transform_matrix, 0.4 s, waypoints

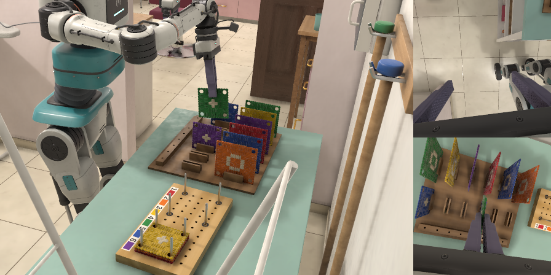R 496 -133 211, 19 -14 -97, -8 -99 12, 5. L 241 350 222, 0 0 -100, 0 -100 0, 128. Base. Camera 668 -1453 775, -12 87 -48, 98 17 6
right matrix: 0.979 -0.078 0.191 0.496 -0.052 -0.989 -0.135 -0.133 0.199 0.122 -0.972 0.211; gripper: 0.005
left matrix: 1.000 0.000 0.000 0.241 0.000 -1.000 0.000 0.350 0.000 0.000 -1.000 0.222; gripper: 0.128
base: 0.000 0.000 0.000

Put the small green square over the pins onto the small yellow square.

right matrix: 0.938 0.055 0.341 0.492 0.161 -0.943 -0.290 -0.210 0.306 0.327 -0.894 0.238; gripper: 0.000
